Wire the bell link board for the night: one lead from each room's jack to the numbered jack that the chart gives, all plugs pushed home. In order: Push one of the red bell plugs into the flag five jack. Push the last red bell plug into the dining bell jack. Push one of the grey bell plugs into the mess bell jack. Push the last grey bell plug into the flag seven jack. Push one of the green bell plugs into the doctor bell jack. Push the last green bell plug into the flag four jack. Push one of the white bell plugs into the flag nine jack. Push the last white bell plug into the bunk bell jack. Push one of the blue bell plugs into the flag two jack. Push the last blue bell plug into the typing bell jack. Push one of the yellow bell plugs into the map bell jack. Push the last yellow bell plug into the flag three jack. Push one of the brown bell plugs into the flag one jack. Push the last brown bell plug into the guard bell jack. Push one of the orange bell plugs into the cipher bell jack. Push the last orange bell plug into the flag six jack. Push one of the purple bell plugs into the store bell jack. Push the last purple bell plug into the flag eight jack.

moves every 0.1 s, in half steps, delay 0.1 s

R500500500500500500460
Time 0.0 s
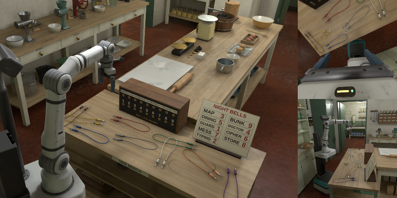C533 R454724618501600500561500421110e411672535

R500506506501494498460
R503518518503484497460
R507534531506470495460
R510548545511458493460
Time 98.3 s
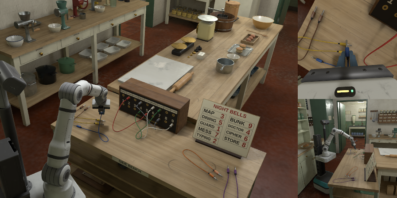C533 R442802667500592539600500499013e417704565

R566474532526550495500
R564476530526550491500
R562480531524548489500
R552500530522538490500
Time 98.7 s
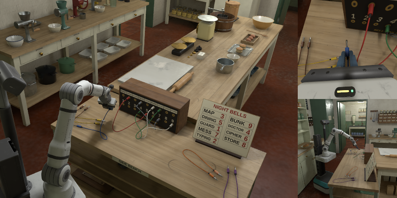C533 R456796674521583552593500463013e417705565

R544524528517528493500
R539540522507516496500
R538542518
R541538516
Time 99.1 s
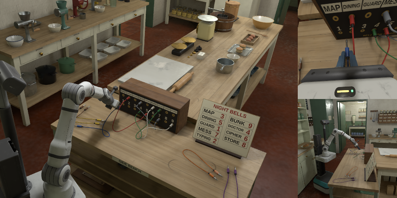C533 R465802679533577554585500447013e420709572

R543532517
R537524522
R526516525
R514508517
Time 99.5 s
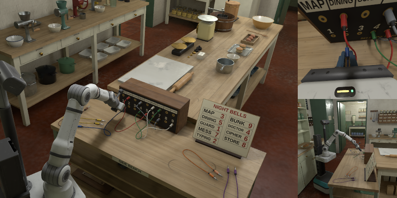C533 R473808683533577554585500447013e425715578

hold
R500500500
hold
hold
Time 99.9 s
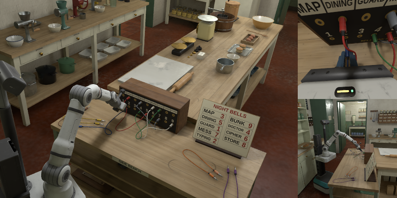C533 R474809685534577554585500447013e425716579

R503500505
R507500512
R509500517
R509500517
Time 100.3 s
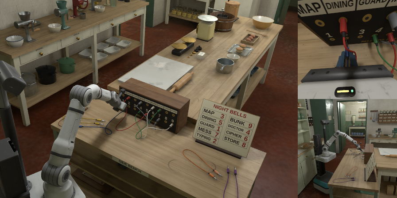C533 R475809687534577554585500447013e426717580

R511498518
R514500523
R515500525
R517500528502500499500
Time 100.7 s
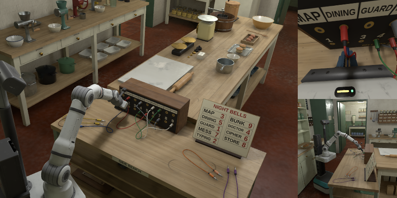C533 R477809690533577554585500447013e428720583

R519500529
R523500536
R517500528
hold
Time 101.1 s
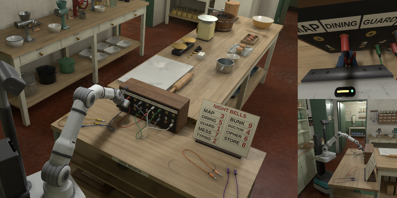C533 R479809694533578553585500447013e429723585

hold
R504500507502500499525
R499500498500500500500
R497500495
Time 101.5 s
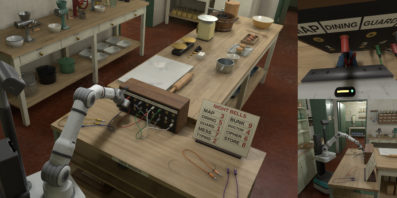C533 R480808694533578553585500447018e429722585

R495500494
hold
hold
hold
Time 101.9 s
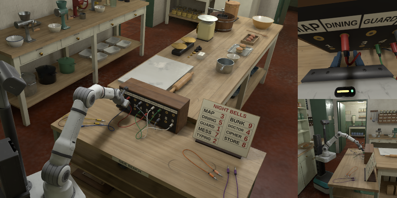C533 R479809693533578553585500447038e428722584

R493482488500500500489
R485464475
R475444459
R468438453500496500500
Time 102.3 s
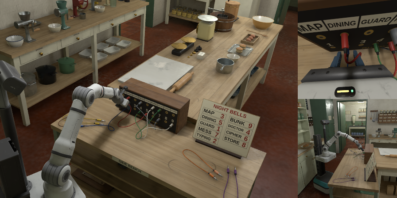C533 R477804690533578553585500447031e426716579

R461428455499478502500
R457422462498460501500
R461428471496448501500
R460440482495444503500
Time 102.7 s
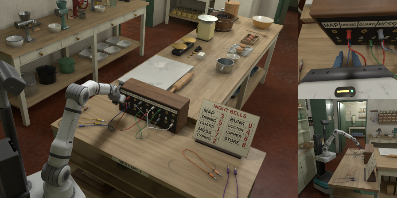C533 R469789681523579558593500464027e422706567

R457458485495442503500
R453476484498440501500
R448492480498440501500
R446504479498442501500
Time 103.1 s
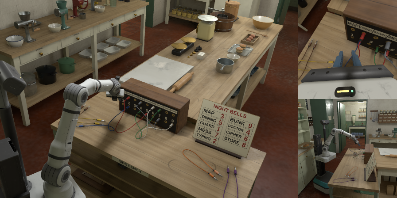C533 R460782677497581559600500505027e423704562

R442514478498442501500
R440520476496442499500
R441524474496444499500
R439526473496444499500
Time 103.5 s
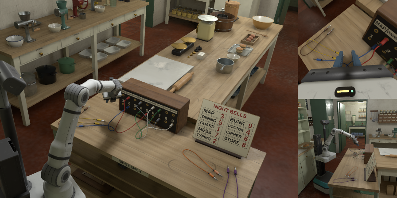C533 R447785672474582551589500545027e424705564

R439530473496442499500
R439534473497442497500
R439536473499444498500
R438534471499444498500
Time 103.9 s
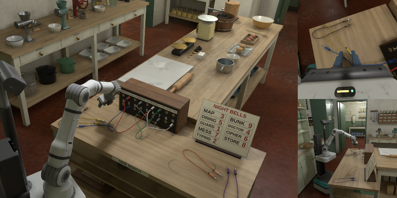C533 R435792666458584534563500578027e424708568

R438534471499442498500
R439534473499442498500
R439534473499444498500
R442534472499444498500
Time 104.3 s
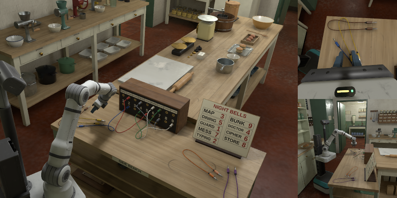C533 R422799661450585514526499597027e421711574

R443538473499446496500
R447546476499450496500
R463550483499466498500
R483550493500484500500
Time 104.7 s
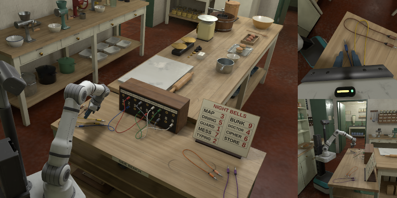C533 R410808655450587494489500599027e418714580

R497534497
hold
hold
hold
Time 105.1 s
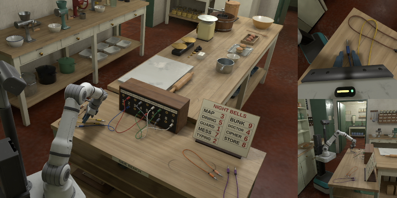C533 R409814655450587492485500599027e418716581

hold
hold
R492514500500498500500
R485530500
R483538501500496500500
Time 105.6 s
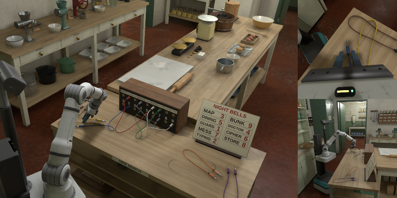C533 R408816655451587492484500599027e418717582

R485536500
R490534499
R492530498
R496520499
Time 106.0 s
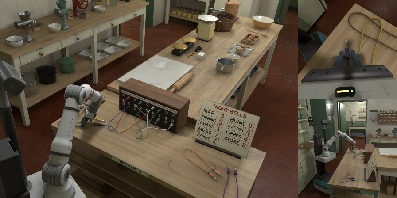C533 R405823655451587491483500598027e417719585

R498512499
R500506500
hold
hold
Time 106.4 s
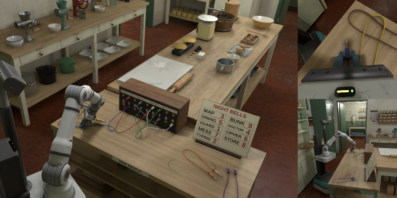C533 R405825655450586492483499598027e417720586

R500504500
R500502500498500499474
hold
hold
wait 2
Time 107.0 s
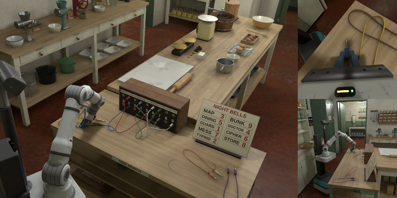C533 R405825655451587492483500598014e417720586

hold
hold
hold
R502480499500502500500
R509458498500506500500
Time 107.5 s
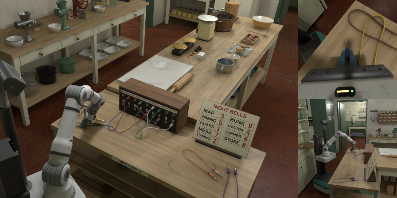C533 R405824655450586491483500599012e417719585

R529448500501520498500
R551452505500534500500
R571456507500548500500
R582456506500556500500
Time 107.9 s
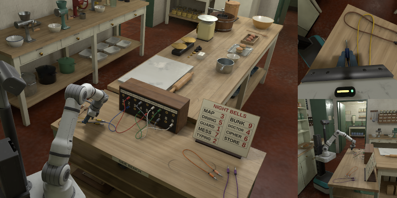C533 R415814655450587503506500600012e420714578

R584454504500558500500
R586454507500558500500
R586456507498560499500
R586456505498560499500
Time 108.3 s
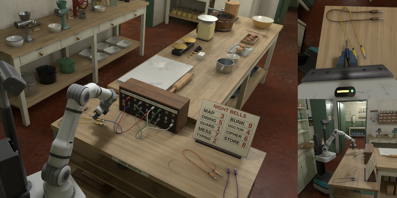C533 R433804657456587523547500588012e425708569

R586456505501560498500
R586456505501558498500
R586456505500558500500
R588456506500560500500
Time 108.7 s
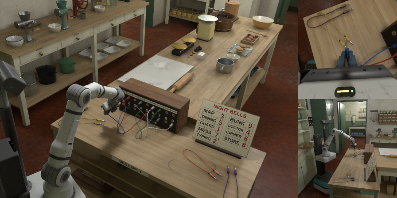C533 R451795658470587540580500560012e427705561

R588456506501560498500
R586456505499560498500
R586458505498560499500
R588460506500560500500
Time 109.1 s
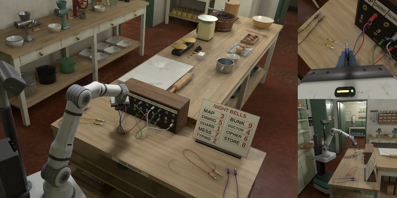C533 R470786659490587549598500520012e428703557

R587466503500558500500
R587472503500558500500
R589482504499560498500
R586494505499558498500
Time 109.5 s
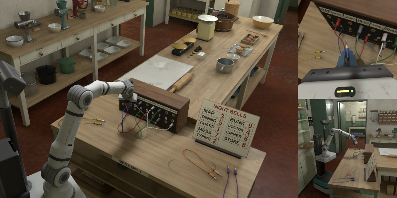C533 R488780659511587548597500477012e430704558

R575512506500550500500
R563526506500540500500
R547532512500526500500
R532532518501516498500
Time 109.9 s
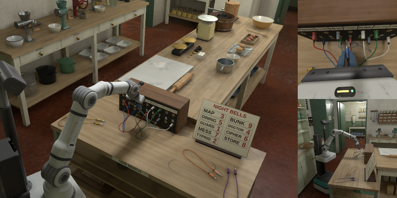C533 R502784661524587543587501450012e435708563

R523534521
R515532521
R509520513
hold
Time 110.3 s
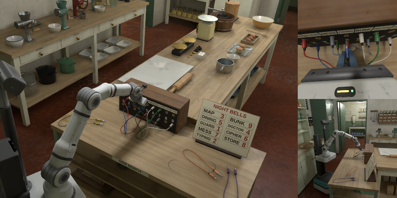C533 R506790665526587542585500447012e438713568

hold
hold
R500500500
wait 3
R505500506
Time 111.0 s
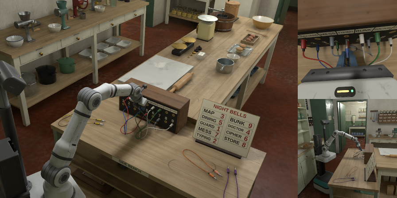C533 R506790665526587543585500447012e438713568

R509500511
R512502514498500501500
R512500516
R511498518500500500500
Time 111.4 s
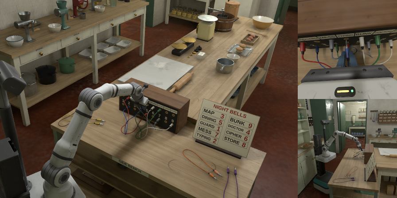C533 R508790668526587541585500447012e440715571

R512498522
R515500525
R517500528
R518500530
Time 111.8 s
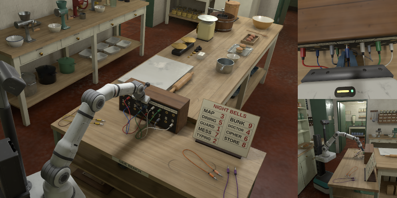C533 R510790672525588541585500447012e442719574

R521502535
R515502525
R509502517
hold
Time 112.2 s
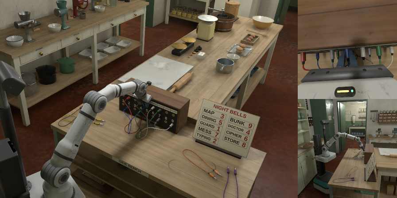C533 R512790674525588540585500447012e444722577

hold
R505502510505500497515
R501500502
R499504498
R496492493
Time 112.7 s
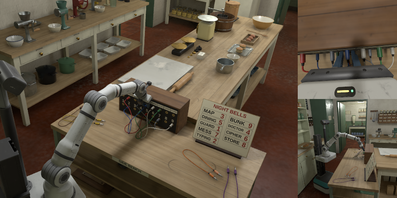C533 R512790675526587542585500447027e443721576

R496478493
R491460487
R480444469
R464440452500502500500
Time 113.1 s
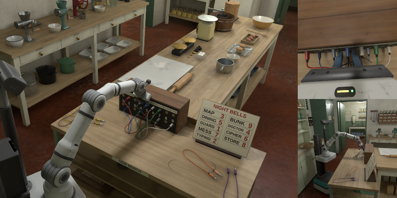C533 R510783671526587542585500447027e441717572

R438452448500512500500
R411472455500524500500
R393506474498538499500
R390532492498546499500
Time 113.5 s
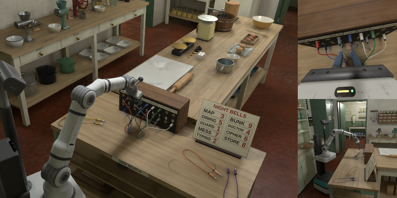C533 R493777662533587538575500434027e428706562

R389548502498550499500
R389548502500552500500
R387548500500552500500
R389552500499552502500
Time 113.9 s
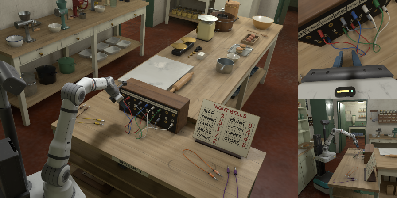C533 R472786663543587525551500414027e419704564

R389552500499552502500
R389552500500552500500
R387552500500552500500
R387552500500552500500
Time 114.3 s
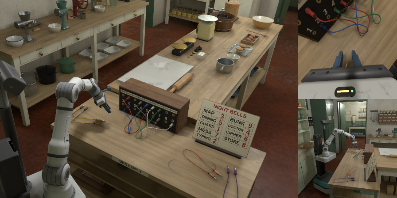C533 R446798663550587506511500401027e408709575

R398554501498548499500
R412558501498540499500
R448558501500524500500
R477552499501510502500
